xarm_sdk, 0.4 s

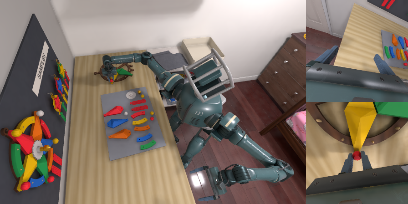R 253 -696 46, -1 0 -100, -89 46 1, 25. L 413 294 213, 63 -45 -64, -49 -86 13, 110. Base. Camera 699 227 1077, -43 -41 -81, -73 68 5
right.set_servo_cartesian([252.9, -695.5, 45.5, 179.4, -0.2, -117.5])
right.set_gripper_position(191)
left.set_servo_cartesian([413.0, 294.0, 213.3, 168.9, -49.3, -21.1])
left.set_gripper_position(850)
base.move(0.0, 0.0, 0.0)

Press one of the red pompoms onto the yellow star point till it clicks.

right.set_servo_cartesian([253.2, -695.5, 34.1, 179.4, -0.1, -117.4])
right.set_gripper_position(0)
left.set_servo_cartesian([413.2, 293.8, 213.3, 168.9, -49.3, -21.1])
base.move(0.0, 0.1, 0.0)
